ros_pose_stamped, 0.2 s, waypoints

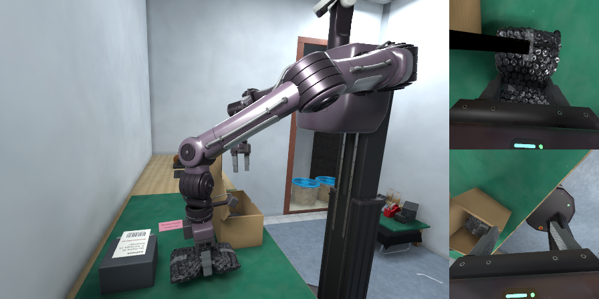R 336 -194 184, -1 23 -97, -73 -67 -15, 92. L 552 208 65, -11 -1 -99, -3 100 -1, 69. Base. Camera 610 672 442, -21 -96 -18, -98 21 3
right_pose: {position: {x: 0.3358, y: -0.1944, z: 0.1842}, orientation: {x: -0.911, y: 0.395, z: 0.051, w: 0.104}}
right_gripper: {position: 0.0921}
left_pose: {position: {x: 0.5524, y: 0.2078, z: 0.0649}, orientation: {x: 0.014, y: -0.998, z: 0.006, w: 0.053}}
left_gripper: {position: 0.0689}
base: {forward: 0.0000, left: 0.0000, turn_left: 0.000}

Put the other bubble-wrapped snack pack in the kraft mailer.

right_pose: {position: {x: 0.3355, y: -0.1938, z: 0.1846}, orientation: {x: -0.909, y: 0.401, z: 0.054, w: 0.103}}
right_gripper: {position: 0.0928}
left_pose: {position: {x: 0.5333, y: 0.2494, z: 0.0849}, orientation: {x: 0.089, y: -0.994, z: 0.017, w: 0.067}}
left_gripper: {position: 0.0681}
base: {forward: 0.0002, left: -0.0005, turn_left: 0.000}
